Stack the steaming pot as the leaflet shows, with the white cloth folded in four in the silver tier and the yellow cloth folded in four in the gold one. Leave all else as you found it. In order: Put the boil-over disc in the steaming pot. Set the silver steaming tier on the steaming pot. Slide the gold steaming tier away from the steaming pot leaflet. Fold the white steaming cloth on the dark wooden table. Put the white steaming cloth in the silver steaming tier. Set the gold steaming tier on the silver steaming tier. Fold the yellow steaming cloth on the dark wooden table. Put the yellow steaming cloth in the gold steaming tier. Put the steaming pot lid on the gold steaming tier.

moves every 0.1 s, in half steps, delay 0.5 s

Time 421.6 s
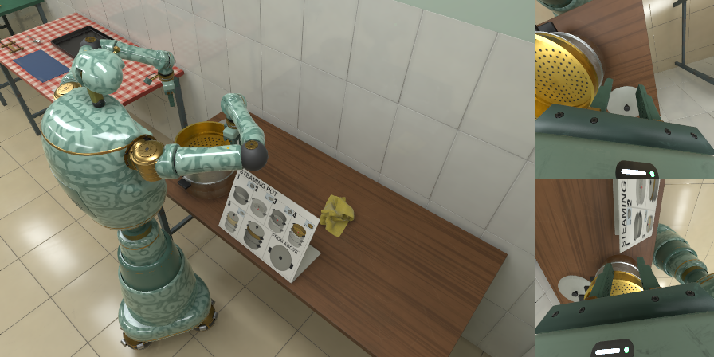C546 R471773551501600500449500414041e489715482 L389780643498600503468497595041e319713643

hold
B500497500
B501493499
B503488498
B504483498
B504479497
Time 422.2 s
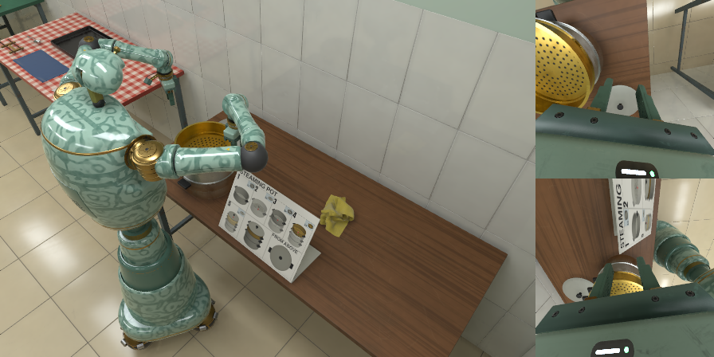C546 R472772550500600500446500416041e489715480 L388780644499600503460497592041e318712643

B505474496
B506469496
B507465496
B507461495
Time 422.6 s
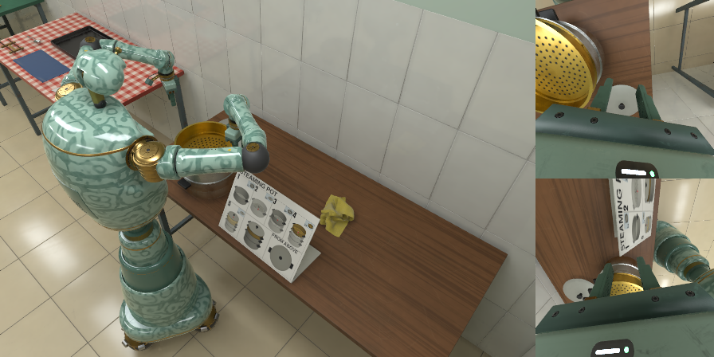C546 R474772548500600500446500416041e491715478 L391780642499600503461497592041e321712642

B508457494
B509453493
B509450493
B510447493
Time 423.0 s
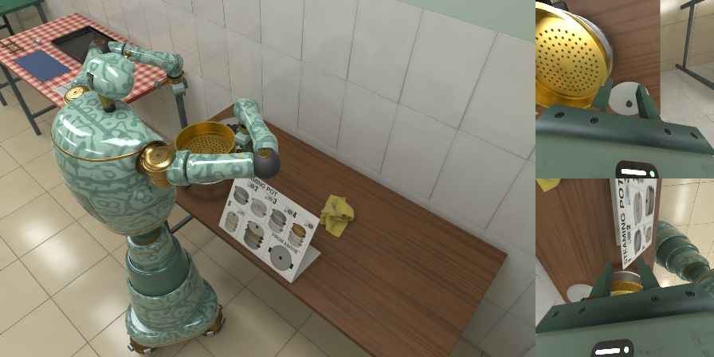C546 R484772541500600500445500417041e501715471 L402780636499600503462497592041e332712636

B511444493
B511442492
B511439492
B512438492
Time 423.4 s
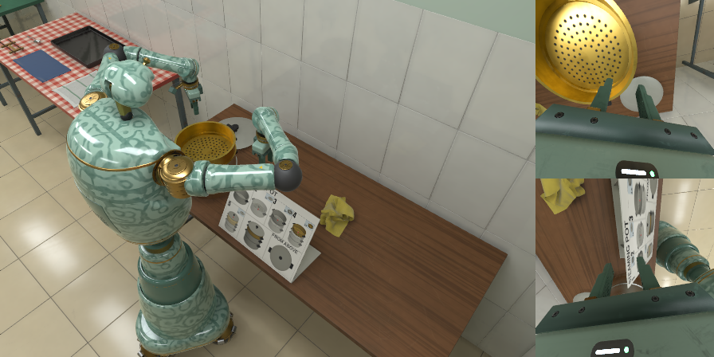C546 R501772528500600500443500418041e516715458 L420780624499600503463497593041e351712626

B512437491
B512435491
B512433491
B513434491
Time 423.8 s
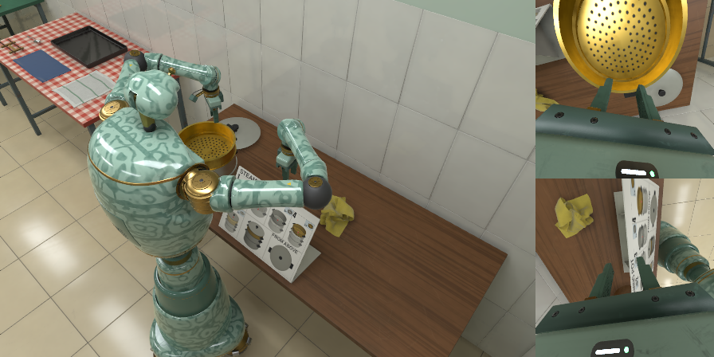C546 R523772512500600500441500419041e536715441 L444780610499600503465497594041e374712613

B513434491
B512434491
B512435491
B512436492
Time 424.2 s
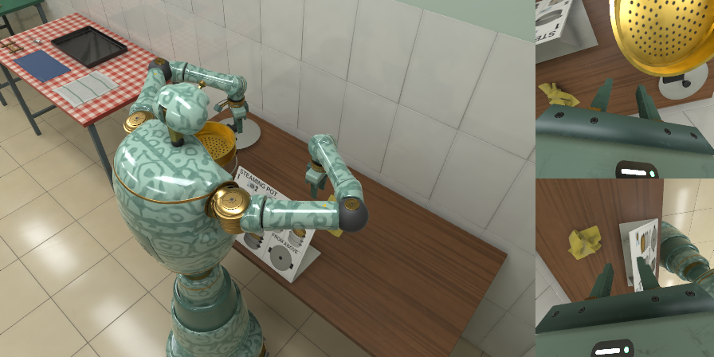C546 R544772494500600500440500420041e558715420 L468780594499600503468497595041e401712597

B512437492
B511439492
B511441492
B511443492
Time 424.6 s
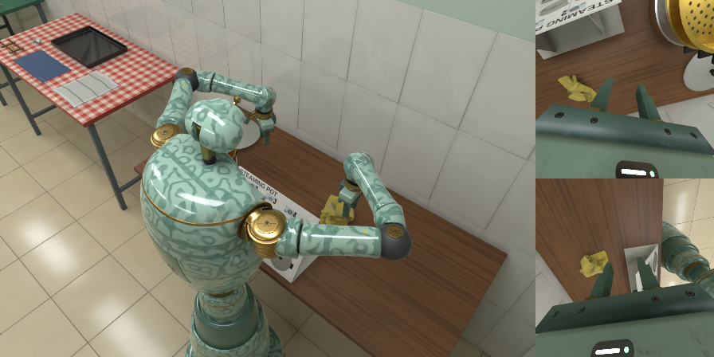C546 R572772470500600500437500422041e581715399 L499780572499600503471497596041e429712579

B510446492
B510449493
B509453494
B508456494
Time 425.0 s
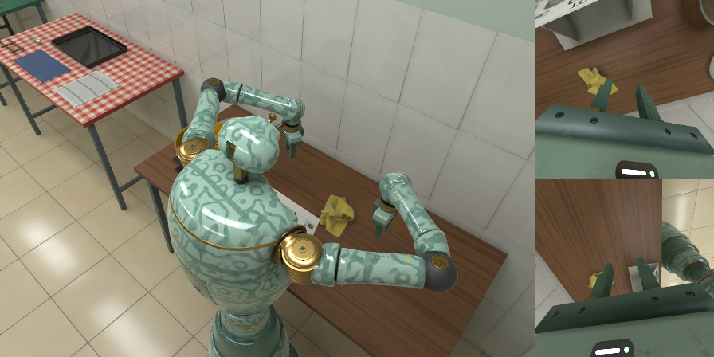C546 R594772449500600500435500424041e602715378 L524780553499600503473497596041e454712562

B508460495
B507464495
B506469496
B505473496
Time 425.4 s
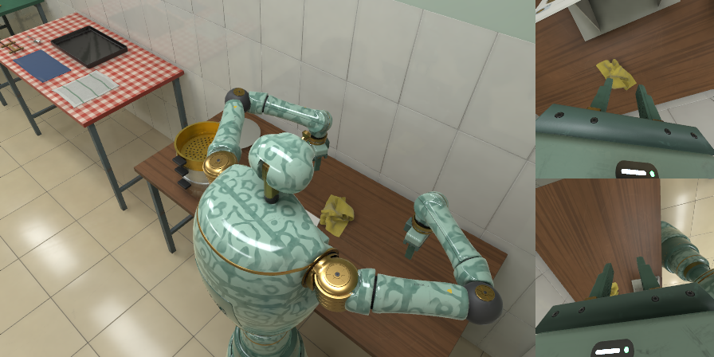C546 R614772430500600500433500425041e620715359 L546780536499600503475496597041e477712547

B504478497
B503482498
B503487498
B502491499
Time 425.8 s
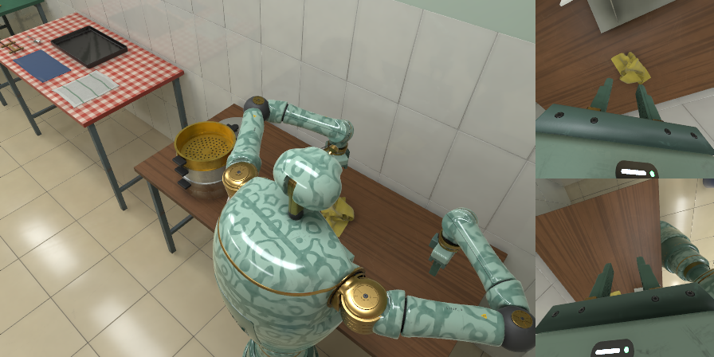C546 R626772418500600500432500426041e632715344 L560780524499600503477496597041e493712535

hold
hold
hold
E506505
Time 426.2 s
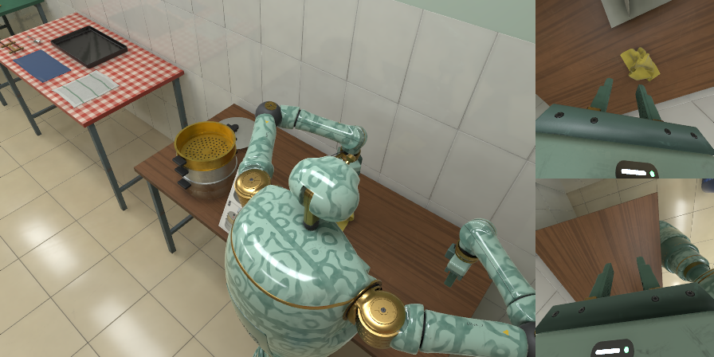C546 R636772408500600500431500427041e640715336 L571780515499600503478496597041e501712528

E526518
E551535
E565545
E557540
